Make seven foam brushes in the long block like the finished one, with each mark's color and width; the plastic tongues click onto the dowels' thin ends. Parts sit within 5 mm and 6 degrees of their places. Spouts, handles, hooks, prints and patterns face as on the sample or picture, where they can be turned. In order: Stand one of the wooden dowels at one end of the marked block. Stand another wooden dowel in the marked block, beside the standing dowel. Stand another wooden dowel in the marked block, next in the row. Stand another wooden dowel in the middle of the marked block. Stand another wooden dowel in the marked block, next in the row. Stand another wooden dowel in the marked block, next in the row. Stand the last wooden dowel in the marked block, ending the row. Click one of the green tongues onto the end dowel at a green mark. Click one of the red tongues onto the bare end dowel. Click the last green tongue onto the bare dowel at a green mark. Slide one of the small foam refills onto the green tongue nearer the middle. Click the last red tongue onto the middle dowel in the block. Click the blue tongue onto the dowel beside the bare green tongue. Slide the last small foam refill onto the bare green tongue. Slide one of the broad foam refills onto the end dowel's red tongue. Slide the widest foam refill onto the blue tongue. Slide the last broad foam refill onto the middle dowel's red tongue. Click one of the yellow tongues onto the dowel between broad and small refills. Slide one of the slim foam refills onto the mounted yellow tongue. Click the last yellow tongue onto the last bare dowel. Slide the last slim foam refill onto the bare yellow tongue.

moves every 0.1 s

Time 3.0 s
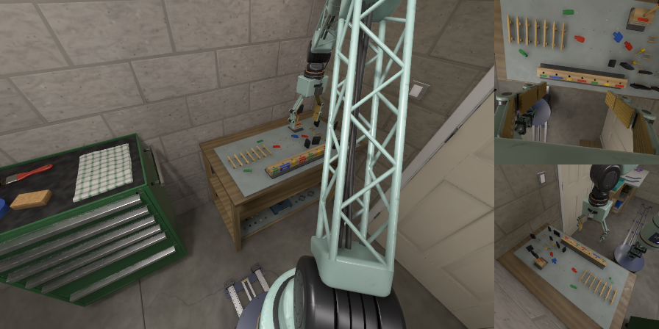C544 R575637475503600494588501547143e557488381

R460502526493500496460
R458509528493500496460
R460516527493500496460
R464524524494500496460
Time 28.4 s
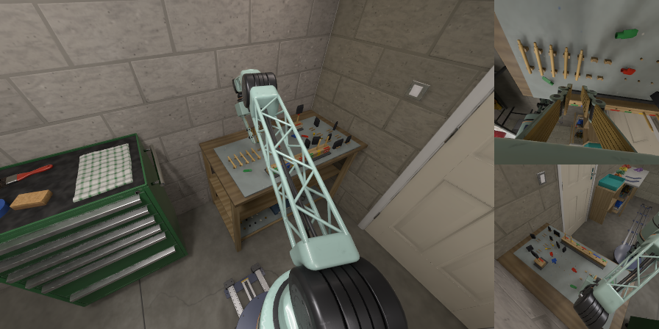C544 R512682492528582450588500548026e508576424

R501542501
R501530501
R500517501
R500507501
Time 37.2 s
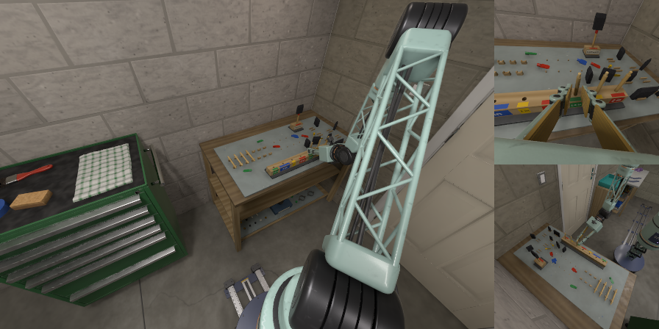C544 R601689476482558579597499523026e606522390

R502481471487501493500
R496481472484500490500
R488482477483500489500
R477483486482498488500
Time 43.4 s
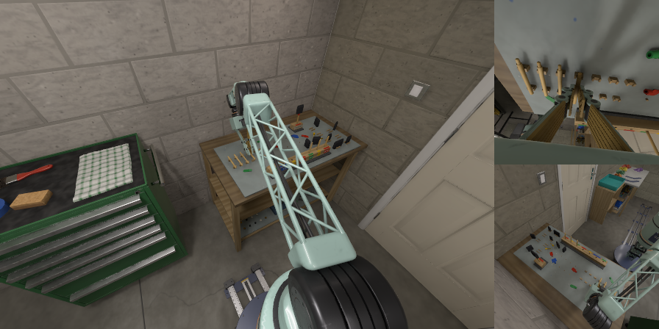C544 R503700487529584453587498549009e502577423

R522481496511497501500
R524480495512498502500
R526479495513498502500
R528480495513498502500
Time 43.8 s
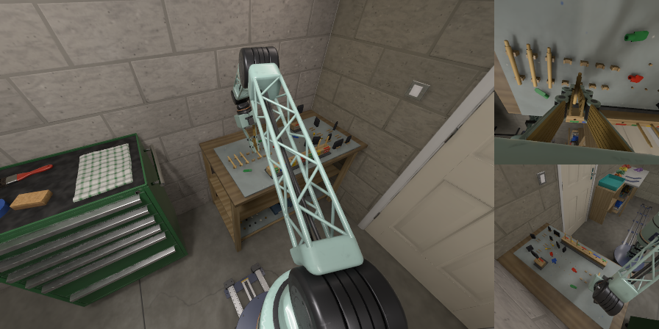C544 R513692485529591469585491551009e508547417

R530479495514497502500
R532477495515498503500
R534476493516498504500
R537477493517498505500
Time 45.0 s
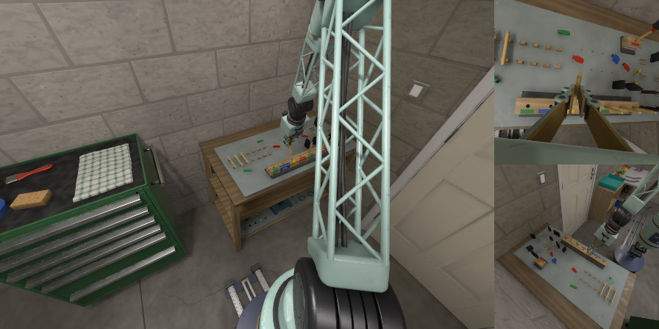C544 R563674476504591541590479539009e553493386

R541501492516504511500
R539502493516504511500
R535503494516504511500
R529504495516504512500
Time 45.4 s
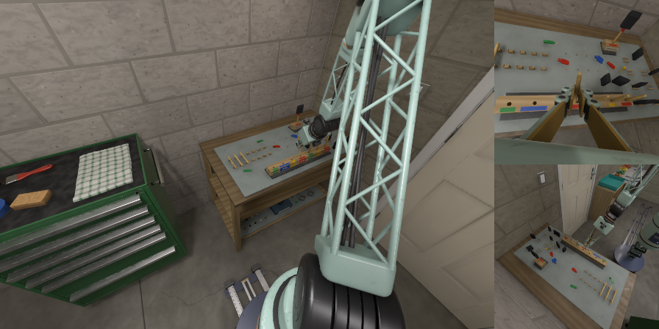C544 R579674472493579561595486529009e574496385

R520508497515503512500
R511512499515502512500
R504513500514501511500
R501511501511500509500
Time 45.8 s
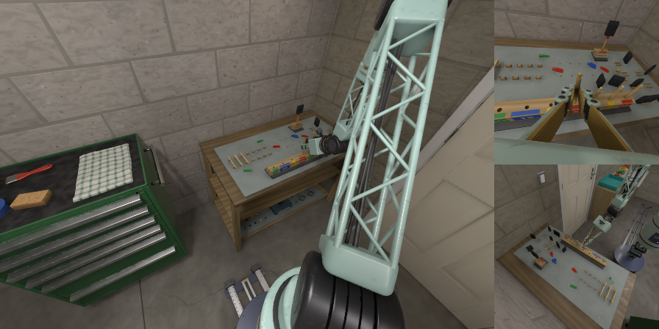C544 R585678471485565575597495523009e591509389

R500507501507500506500
hold
R499501501
hold
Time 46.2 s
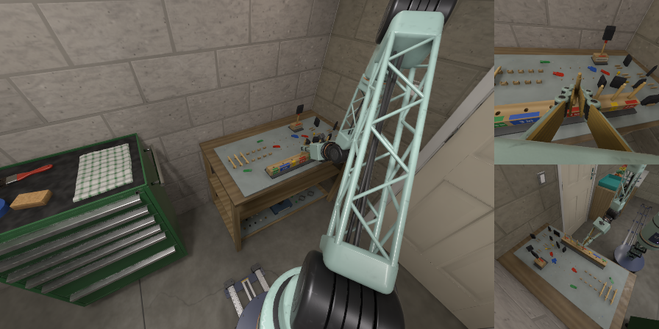C544 R585680471481557580597500523009e595515391

hold
hold
R500503500
R499505500
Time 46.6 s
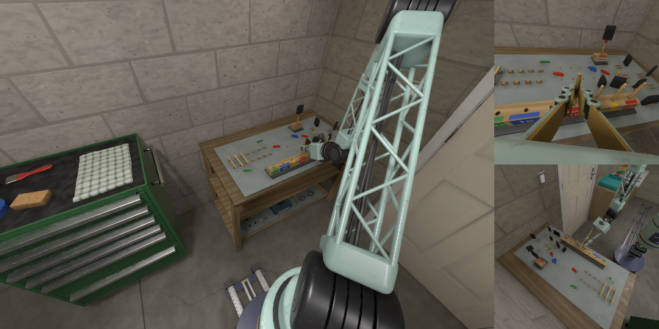C544 R585680471481557580597500523009e595515391

R499507500
R500509500
R500514500
R500519500500499500500
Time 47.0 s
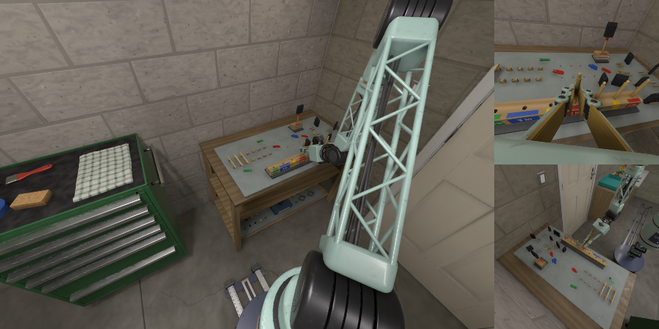C544 R585683471481557580597500523009e596518393

R500519500
R500517500
R500512500
R500506500
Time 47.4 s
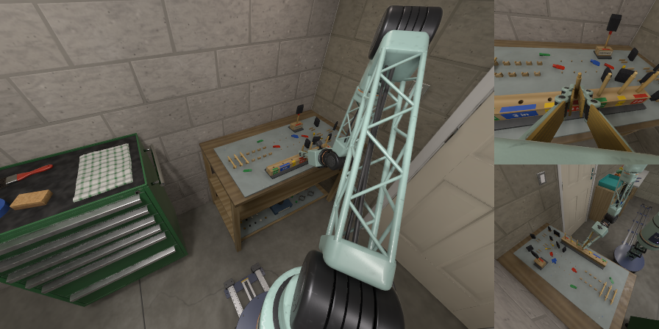C544 R585691471480557580597500524009e598526397

hold
hold
R500501500
hold
hold
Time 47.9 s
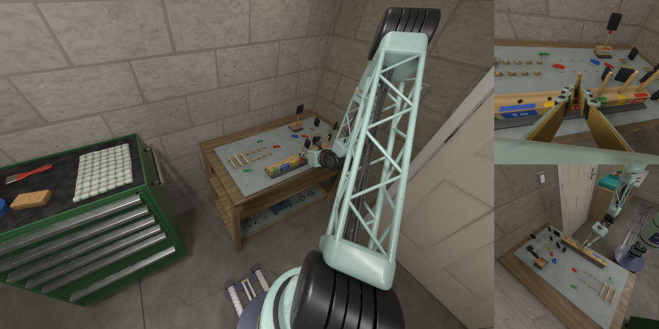C544 R585692471481557580597500524009e598526397

hold
R500500500500500500516
hold
hold
hold
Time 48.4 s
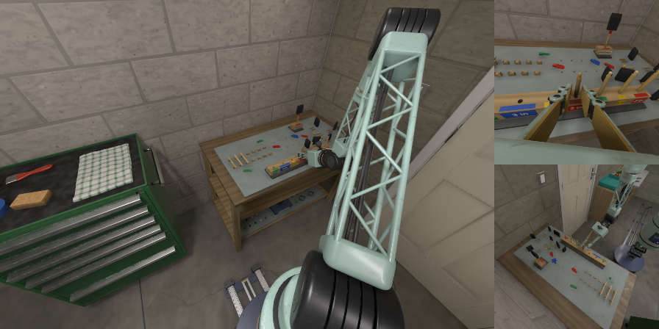C544 R585692471481557580597500524026e598526397

hold
hold
R501498499
R501496496
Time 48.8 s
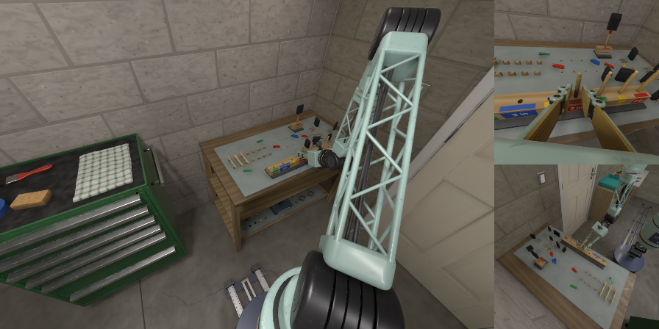C544 R585692471481557580597500524026e598526397

R502491491499500500500
R503485485498500499500
R503481478494500497500
R502481471488501493500
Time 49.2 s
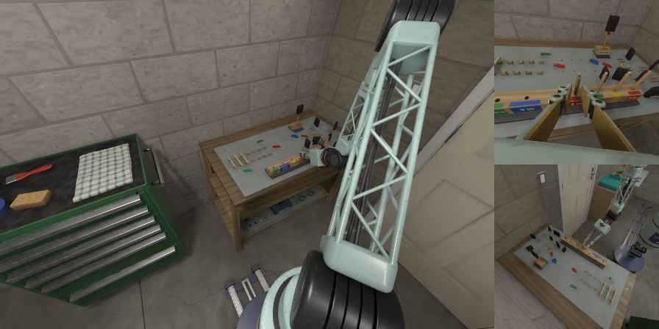C544 R586686465482560578597499523026e598518392

R497480471484500491500
R489480475482498490500
R479481484481497489500
R467481495482495488500
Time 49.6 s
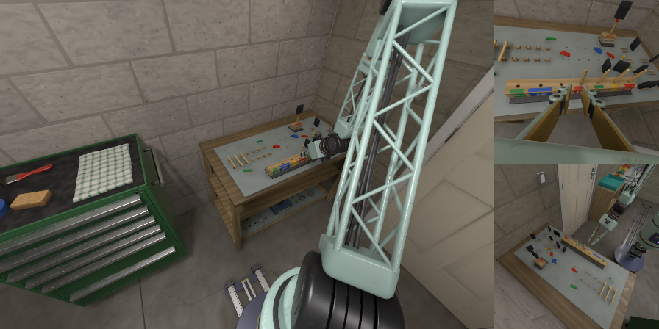C544 R582678455490578562596491527026e583497382

R457481504483494487500
R452482510484494488500
R448481513484494488500
R447480514485494489500
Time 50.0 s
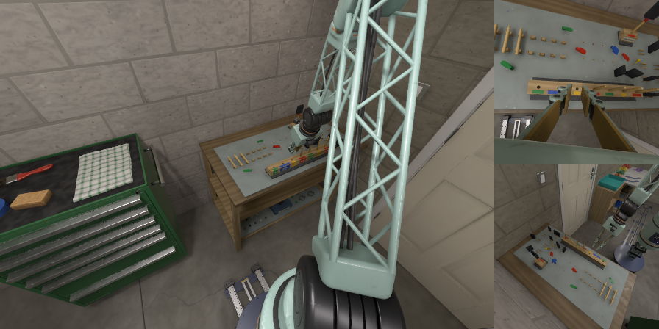C544 R563670458499590543591483538026e556485378

R446481514485494489500
R446481515486495490500
R446482515486496491500
R446482514487497492500
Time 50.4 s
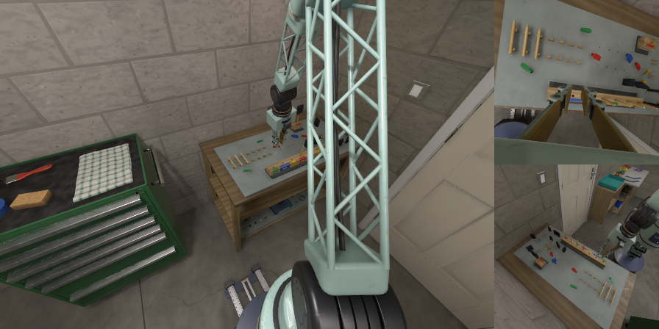C544 R541662464511597523585479549026e534483378

R447482514487498492500
R447482514487499493500
R448485514487500494500
R452490514486501495500
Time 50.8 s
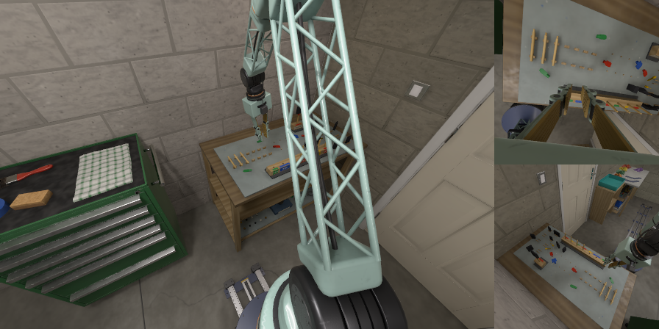C544 R518654470521598504582480554026e516490382

R457498514485502495500
R463507515484503495500
R469515514484504496500
R477522512486505497500
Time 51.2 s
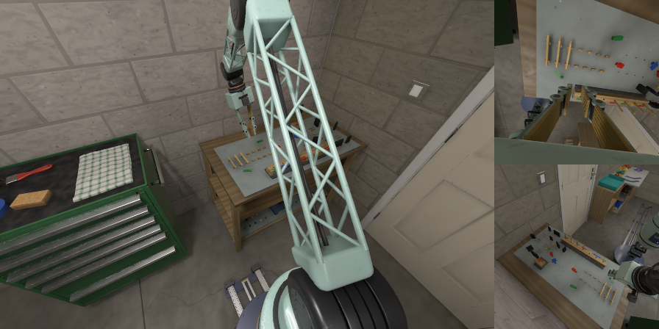C544 R501654475528594481583487555026e503510396

R484526510487505498500
R488528509488504499500
R491531509489504499500
R494532508490504499500
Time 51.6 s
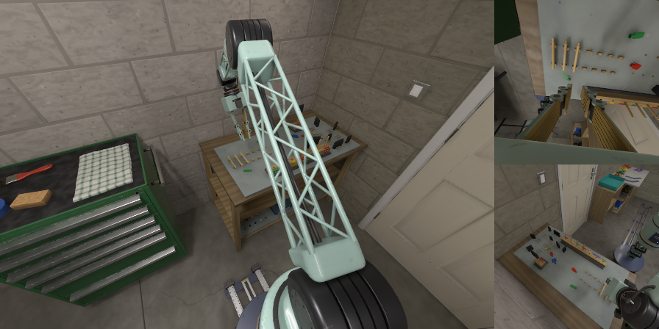C544 R494665479529588462586494551026e498536410

R495536508491503499500
R496544508492503500500
R497549506494503500500
R501550503497502500500
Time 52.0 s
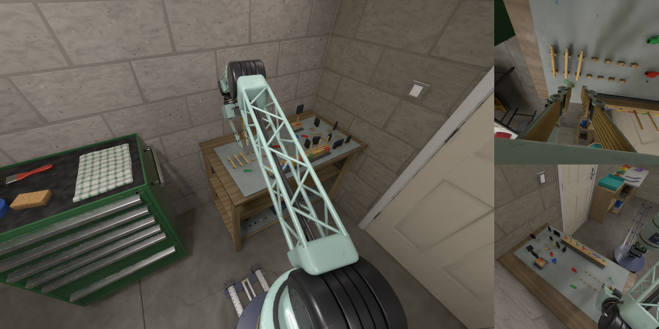C544 R492681482527582450588500548026e496564419

R502544501
R502533501
R502521501
hold
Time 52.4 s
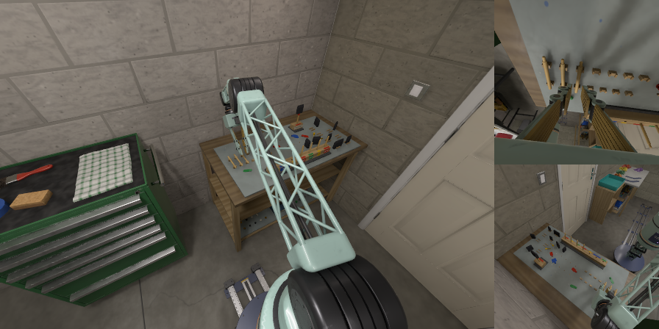C544 R492695482527582449588500547026e496576422

hold
R500500501
hold
hold
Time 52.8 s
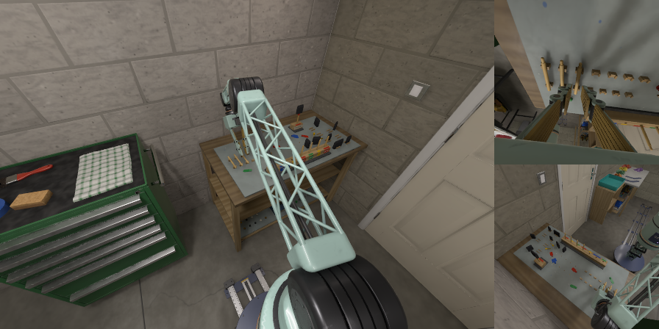C544 R492696482527582450588500547026e496576422

hold
R500504500
R500509500
R500515500500499500500
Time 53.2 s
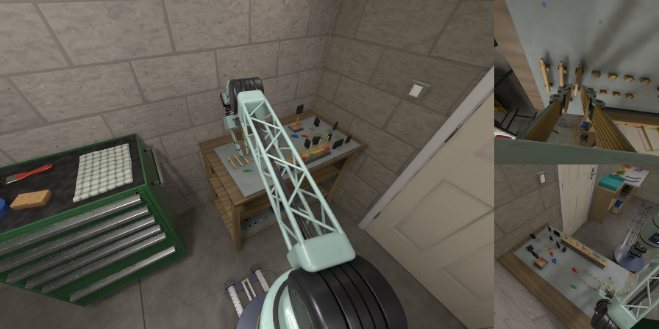C544 R492697482527582450588500547026e496577422

R500518501
R500516501
R500512500
R500506500
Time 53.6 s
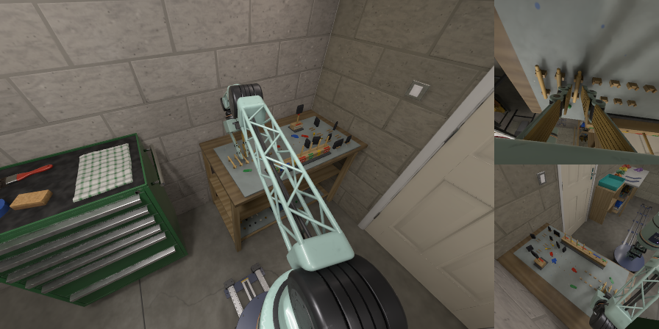C544 R492703482527582450588500548026e496582423

R500503500
hold
hold
hold
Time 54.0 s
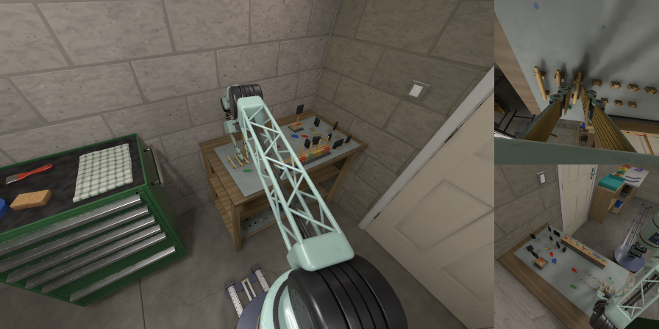C544 R492705482527582450588500548026e496582423

R500500500500500500474
hold
hold
hold
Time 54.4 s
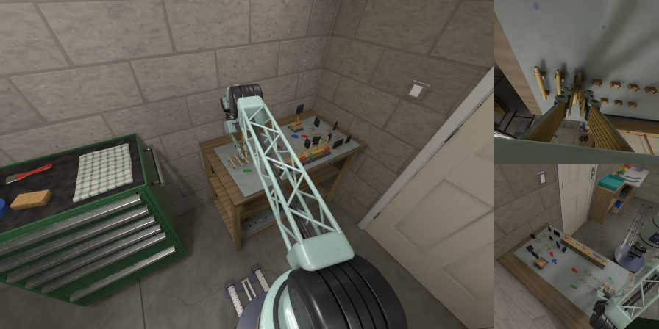C544 R492705482527582450588500548010e496582423

hold
hold
R500499500
R500497500
R500493500501500500500
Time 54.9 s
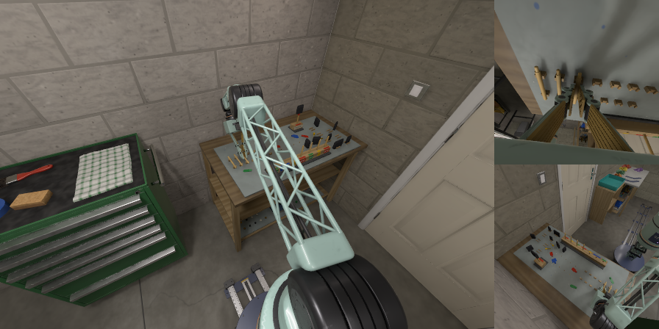C544 R492704482527582450588500548009e496582423

R500487500503499501500
R505483499506498501500
R513482498509498501500
R519482496511498502500
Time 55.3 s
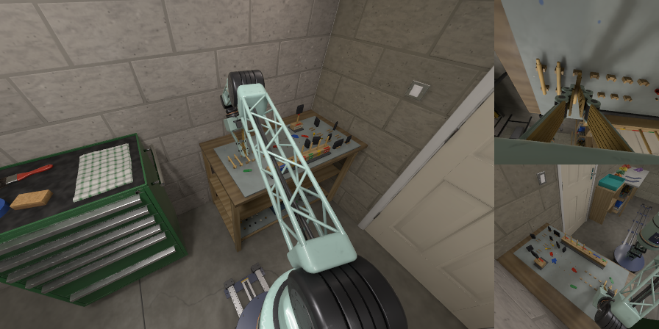C544 R494699482528585455587498549009e497566420

R522480495512497503500
R525479494513497503500
R527478493514498503500
R528478493514498504500
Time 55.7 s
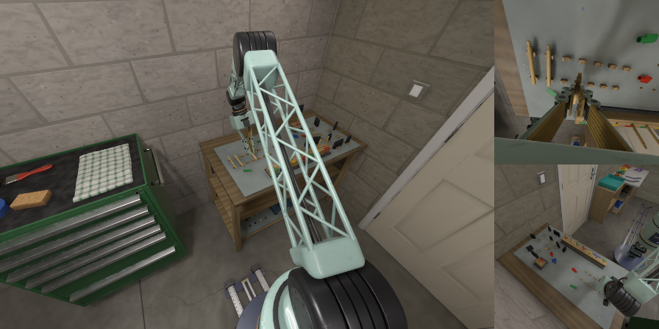C544 R505691479525593475585491552009e504536412

R530477493515498505500
R533477493516498505500
R534477492517499506500
R536479491518499507500
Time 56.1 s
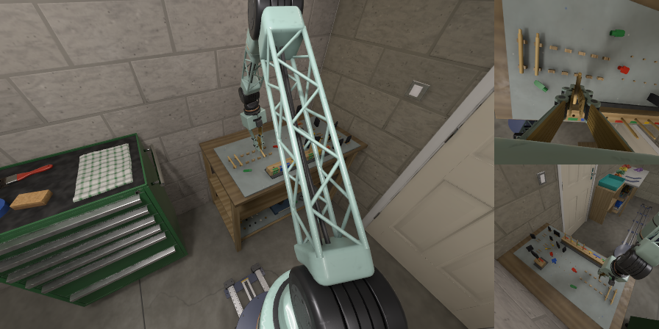C544 R519681476518598499585485551009e516510399

R537483491517499508500
R539487491517500508500
R540490491517502508500
R541493490516503509500
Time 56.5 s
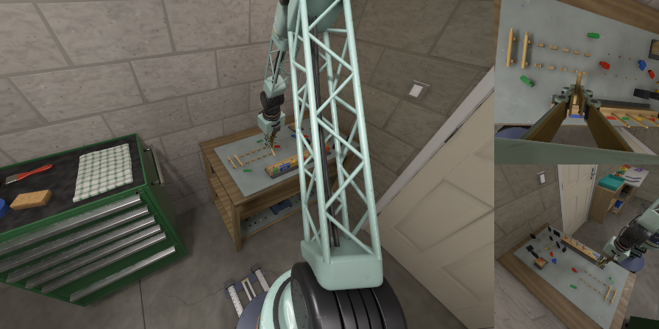C544 R535675472507597525587482546009e532494388

R542496490516503509500
R543499490516503509500
R542500489516504510500
R541500491516505510500
